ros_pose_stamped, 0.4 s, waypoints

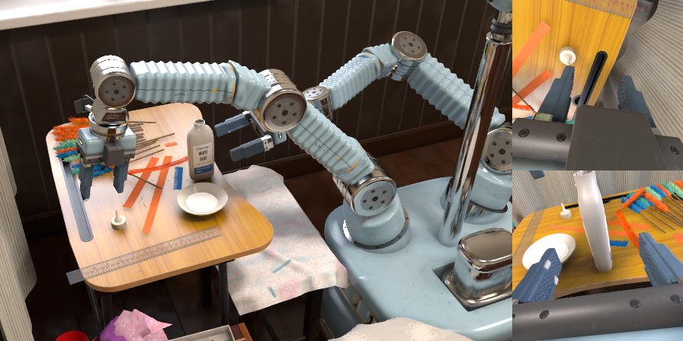R 214 477 80, 0 98 -21, 100 -1 0, 94. L 81 780 135, 1 21 -98, -16 97 20, 55. Camera -909 877 894, 74 -31 -60, -38 -93 1
right_pose: {position: {x: 0.2143, y: 0.4770, z: 0.0800}, orientation: {x: -0.551, y: -0.548, z: -0.446, w: 0.444}}
right_gripper: {position: 0.0940}
left_pose: {position: {x: 0.0810, y: 0.7802, z: 0.1348}, orientation: {x: -0.079, y: 0.991, z: 0.104, w: 0.012}}
left_gripper: {position: 0.0550}

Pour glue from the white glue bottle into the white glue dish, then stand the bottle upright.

right_pose: {position: {x: 0.2138, y: 0.4618, z: 0.0824}, orientation: {x: -0.551, y: -0.550, z: -0.445, w: 0.444}}
left_pose: {position: {x: 0.0810, y: 0.7805, z: 0.1348}, orientation: {x: -0.079, y: 0.991, z: 0.104, w: 0.012}}
